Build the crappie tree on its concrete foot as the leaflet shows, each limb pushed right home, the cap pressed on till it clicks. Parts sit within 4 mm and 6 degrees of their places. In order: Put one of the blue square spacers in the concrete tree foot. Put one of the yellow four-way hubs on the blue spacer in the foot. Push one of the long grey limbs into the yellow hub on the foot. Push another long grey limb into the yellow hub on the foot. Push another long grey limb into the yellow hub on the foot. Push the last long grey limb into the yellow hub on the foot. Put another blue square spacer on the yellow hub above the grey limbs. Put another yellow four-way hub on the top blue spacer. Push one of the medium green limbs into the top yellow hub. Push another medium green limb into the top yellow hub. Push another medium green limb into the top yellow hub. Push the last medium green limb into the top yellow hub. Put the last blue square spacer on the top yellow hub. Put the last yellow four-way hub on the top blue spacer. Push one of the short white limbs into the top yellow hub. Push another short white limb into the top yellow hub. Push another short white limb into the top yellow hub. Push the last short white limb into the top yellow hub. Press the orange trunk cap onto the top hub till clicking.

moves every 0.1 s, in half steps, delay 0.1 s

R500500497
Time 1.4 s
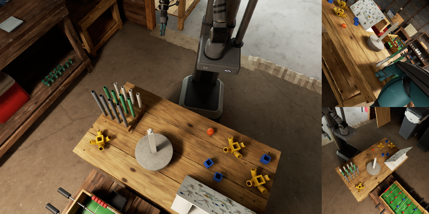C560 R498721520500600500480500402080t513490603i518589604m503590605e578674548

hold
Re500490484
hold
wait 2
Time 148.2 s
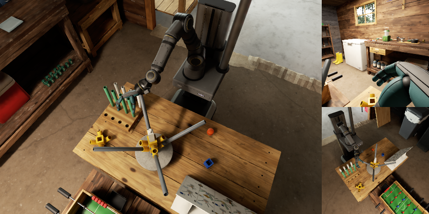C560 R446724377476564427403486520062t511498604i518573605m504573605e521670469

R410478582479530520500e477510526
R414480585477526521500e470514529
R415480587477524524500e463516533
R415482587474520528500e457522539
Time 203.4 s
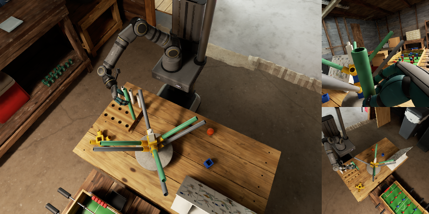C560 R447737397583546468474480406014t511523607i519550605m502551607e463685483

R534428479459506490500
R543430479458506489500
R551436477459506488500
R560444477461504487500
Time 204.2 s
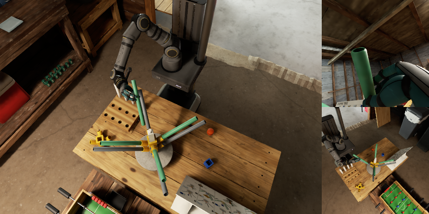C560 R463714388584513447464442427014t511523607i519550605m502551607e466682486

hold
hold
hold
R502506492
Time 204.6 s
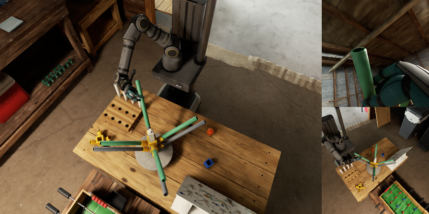C560 R468713387584508447462439431014t511523607i519550605m502551607e465683486

R504510486
R503512485502498499500
R502510487
R502508490
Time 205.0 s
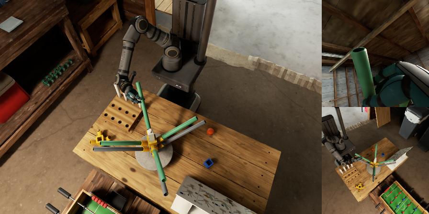C560 R468715384585508448462439430014t511523607i519550605m502551607e464685484

R502508492
R502508490
R502508490
hold
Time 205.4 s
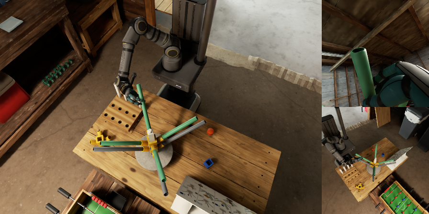C560 R469716383585508448462439430014t511523607i519550605m502551607e462686483

hold
hold
R502506492
R506512486
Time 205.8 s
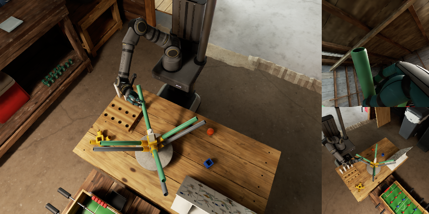C560 R469717382585508448462440430014t511523607i519550605m502551607e462686483

R505518479
R505518479
R505518479
R504516482
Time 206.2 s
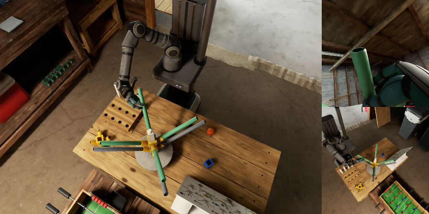C560 R470720379585508448462439430014t511523607i519550605m502551607e460689480

R504512486
R502508490
R502504495
hold
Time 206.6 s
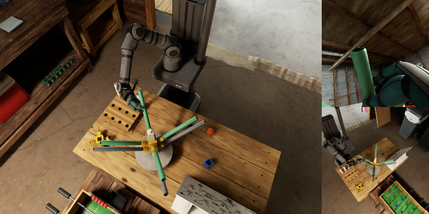C560 R470722376585508448462439430014t511523607i519550605m502550607e459691478

hold
Rt496487498i500508499m500510500
Rt497487499m500508499
Rt498486498i499508499
Rt498483497i500510500m499510500
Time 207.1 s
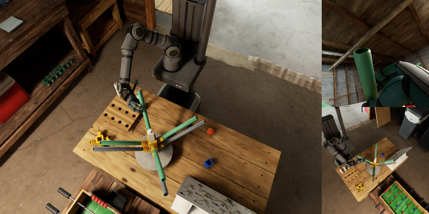C560 R470722376585508448462439430025t509517606i519554604m502555606e459691478

R500500500t499493498i500509501m500507500
Rt499502499i500506501
Rt500508500i499502501m501501500
Rt500508500
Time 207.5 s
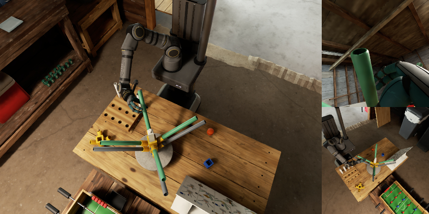C560 R471722376585508448462440430045t508507604i519565605m502564606e459691478

Rt500506500m501500500
hold
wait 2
R477498512t505497500i499503500m500503499
R460492526t505492500i499508500m500509499
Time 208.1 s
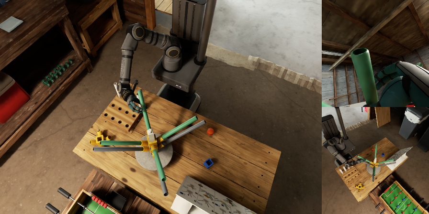C560 R471722376585508448462440430037t508514604i518565605m503564606e459691478

R468478542499500503500t504489500i500510500m500511499
R496462552499498503500m500508500
R531442563499494503500i500504500m500504500
R554430571499492503500
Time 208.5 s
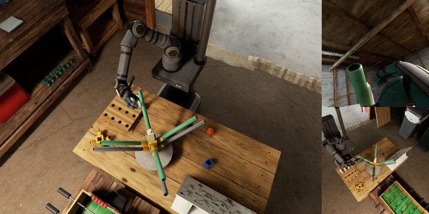C560 R466720381585509448463439430054t512506604i518573605m503573605e461688482

R568428577501490502500
R577438576503490496500e607428534
R586468567507488487500
R590502554510490476500
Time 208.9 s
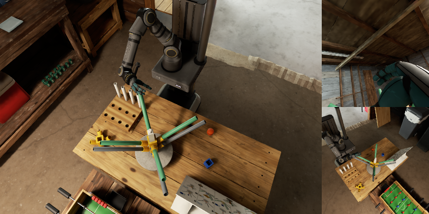C560 R477707396587510452467439428059t512503604i518575605m503575605e477674489

R581546520516494471500
R568580486518500470500
R555600459520504473500
R548606445523508479500
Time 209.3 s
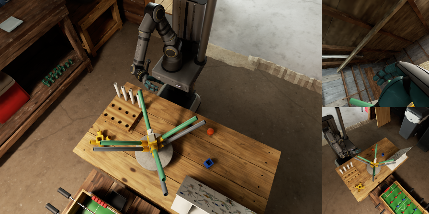C560 R492712401589500455460451422059t512503604i518575605m503575605e483671489

R547606436524512485500
R548604433524514489500
R549602431526516493500
R552598427526516497500
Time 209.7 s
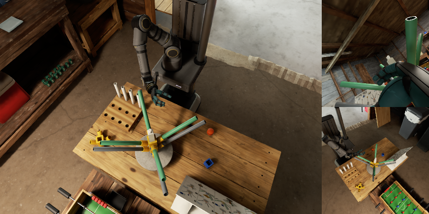C560 R501731390586495449450466420059t512503604i518575605m503575605e466683481

R555594425528518501500
R558590426529518503500
R562586426529520507500
R564582425530520509500
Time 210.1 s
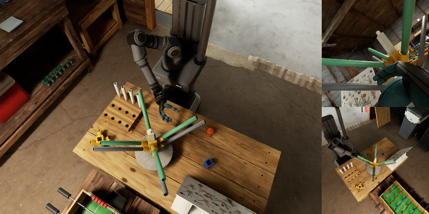C560 R509746378581500442443479421059t512503604i518575605m503575605e460695466

R569578425531520511500
R572572423532522513500
R576568423531522515500
R580564421532522517500
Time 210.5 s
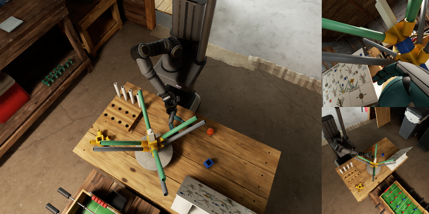C560 R522763363573517433434491426059t512503604i518575605m503575605e467703450

R583560422533522519500
R585556422534522520500
R587550426532522521500
R584544432532520521500
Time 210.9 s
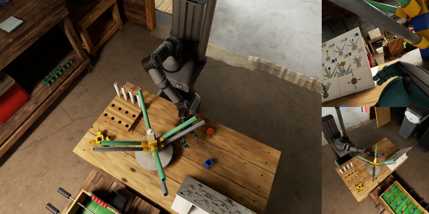C560 R537776348561538430425498433059t512503604i518575605m503575605e483708435

R573532445527516517500
R554520457521512514500
R531510474512508509500
R514502488
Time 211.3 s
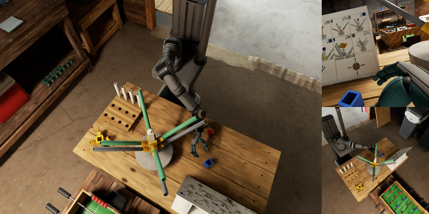C560 R550784338549556433419500441059t512503604i518575605m503575605e501713428

hold
hold
hold
hold
hold
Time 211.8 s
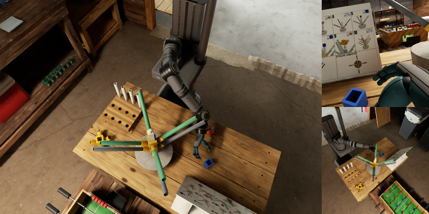C560 R552785336546559434418500442059t512503604i518575605m503575605e504714427

R496496502
hold
R496496502
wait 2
R507512487
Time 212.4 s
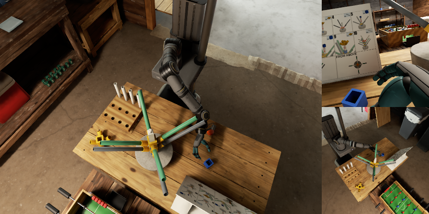C560 R552784336546559434418500442059t512503604i518575605m503575605e503714427

R515524474502502499500
R521532464
R523532463
R522530465499500498500
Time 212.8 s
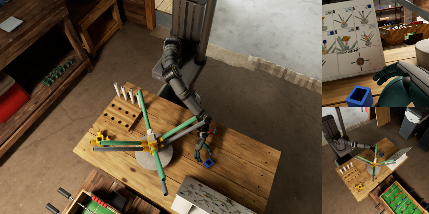C560 R554789332546559434418500443059t512503604i518575605m503575605e507719426

R521526471
R513516482
hold
hold
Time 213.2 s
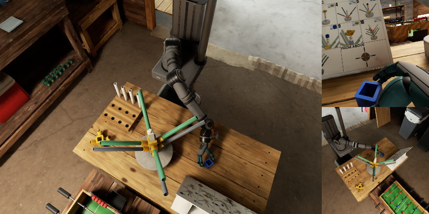C560 R558793327546559434418501443059t512503604i518575605m503575605e513726425

hold
Rt501509500i500493500m500494500
Rt502514501i501493501m500495501
Rt502514501i501493501m500495501
Rt502511500i500494500m500495501
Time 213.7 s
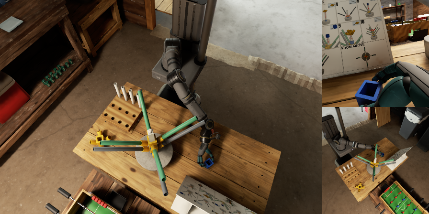C560 R558793327546559434418501443045t514512605i518570606m503571605e513727425

Ri500493500m500494500
Ri500493500m500494500
Rt500505500i500493500m500494500
Rt500506499i500493499m500494499
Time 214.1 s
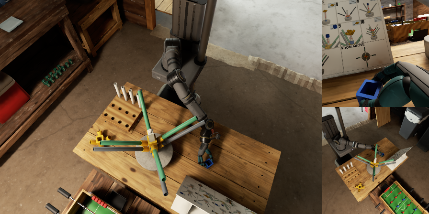C560 R558793327546559434418501443035t515517605i518564606m503565606e513727425

Rt500507499m500493499
hold
Rt500509499
Ri500496500m500496500
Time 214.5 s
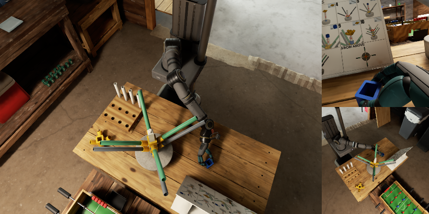C560 R558793327546559434418501443034t515516605i518563606m503562606e513727425

hold
R498496501
R498482501
R499466498
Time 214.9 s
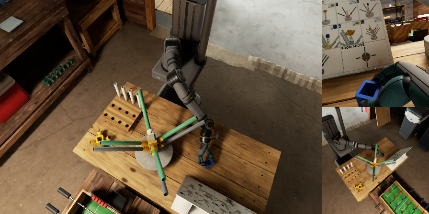C560 R558793327546559434418501443034t515516605i518563606m503563607e513727425

R500456500
R500458500
R498472501
hold
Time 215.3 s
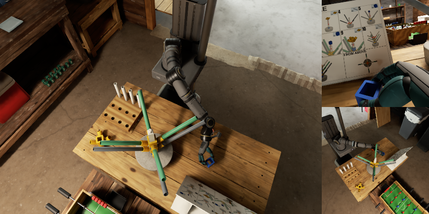C560 R558786327546559434418501443034t515516605i518563606m503563607e512722425

hold
hold
R498476501500502509500
R501450502499504519500
R504418503497506529500e514464509
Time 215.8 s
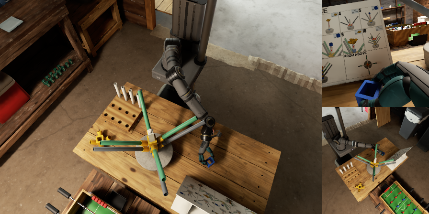C560 R558784327546559434418500443034t515516605i518563606m503563607e512721425

R505398504496506534500
R505382504495506537500
R505374504495506537500
R502372504493504533500
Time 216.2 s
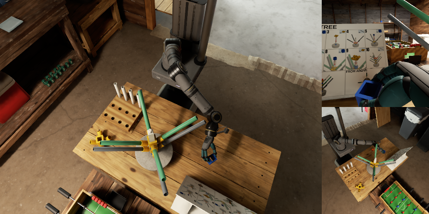C560 R558768327531565431418482446034t515516605i518563606m503563607e515713427

R500370504492502527500
R496370505490502519500
R492372506491500512500
R486374508489498506500
